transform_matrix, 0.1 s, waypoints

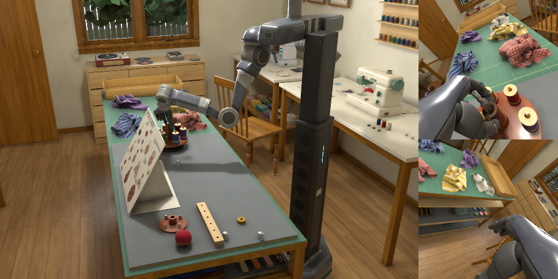R 439 -363 318, 0 0 -100, 97 26 0, 96, tips 15 -12 123, 21 106 124, 4 106 125, -13 107 122, -28 104 102. L 426 434 136, -3 -22 -97, -94 34 -5, 28, tips 15 -24 124, 24 -68 125, 6 -67 126, -10 -43 56, -22 -42 50. Base. Camera -1009 1613 841, 65 -65 -39, -72 -70 -2
right matrix: -0.260 0.965 -0.002 0.439 0.965 0.260 0.001 -0.363 0.001 -0.002 -1.000 0.318; gripper: 0.096; thumb: 0.015 -0.012 0.123; index: 0.021 0.106 0.124; middle: 0.004 0.106 0.125; ring: -0.013 0.107 0.122; little: -0.028 0.104 0.102
left matrix: -0.339 -0.940 -0.029 0.426 -0.915 0.337 -0.223 0.434 0.220 -0.049 -0.974 0.136; gripper: 0.028; thumb: 0.015 -0.024 0.124; index: 0.024 -0.068 0.125; middle: 0.006 -0.067 0.126; ring: -0.010 -0.043 0.056; little: -0.022 -0.042 0.050
base: 0.000 0.000 0.000

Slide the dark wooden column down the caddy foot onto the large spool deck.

right matrix: -0.258 0.966 0.006 0.440 0.966 0.258 -0.003 -0.363 -0.004 0.005 -1.000 0.318
left matrix: -0.340 -0.940 -0.035 0.426 -0.913 0.339 -0.227 0.434 0.225 -0.045 -0.973 0.136; gripper: 0.033; thumb: 0.016 -0.021 0.124; index: 0.024 -0.071 0.125; middle: 0.006 -0.071 0.126; little: -0.021 -0.041 0.051
base: 0.000 0.000 -0.001
